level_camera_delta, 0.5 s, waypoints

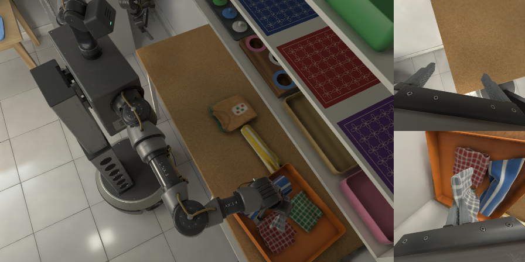R 355 1131 209, 49 86 -13, -73 49 48, 3. L -213 1179 1185, 42 90 9, -2 11 -99, 110. Base. Camera 2175, 2 90 44, 100 -2 0

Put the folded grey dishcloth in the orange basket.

R574526390485538488497 L500500500500500500499 B500500500
